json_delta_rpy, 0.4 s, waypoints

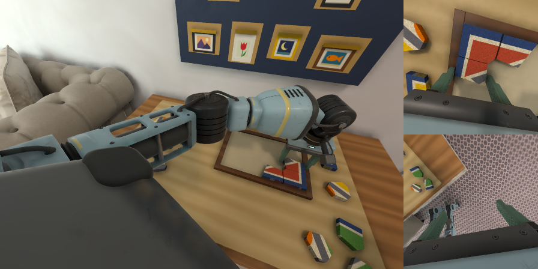R 376 -446 333, 0 0 -100, 0 -100 0, 110. L 634 27 36, 0 0 -100, -38 93 0, 71. Base. Head 43 46. Camera 196 55 477, 51 48 -71, 68 -73 0

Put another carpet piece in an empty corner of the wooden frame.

{"left": {"position": {"x": -0.1, "y": -0.1, "z": 23.6}}, "base": {"forward": 0.0, "left": -0.1, "turn_left": 0.0}}
